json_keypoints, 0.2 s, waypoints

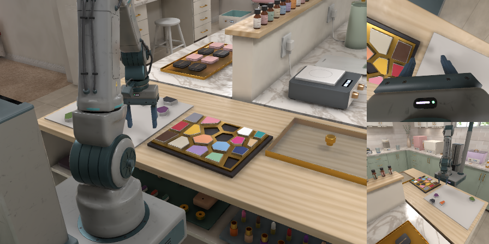R 372 172 59, 0 0 -100, -47 88 0, 67. Camera -382 -544 609, 71 53 -47, 57 -82 -5
{"arm": {"points": [372.1, 171.6, 179.4, 391.8, 133.3, 59.3, 351.5, 210.0, 59.5]}}

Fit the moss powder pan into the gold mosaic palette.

{"arm": {"points": [368.5, 235.4, 180.3, 382.7, 194.7, 60.2, 353.4, 276.2, 60.4]}}
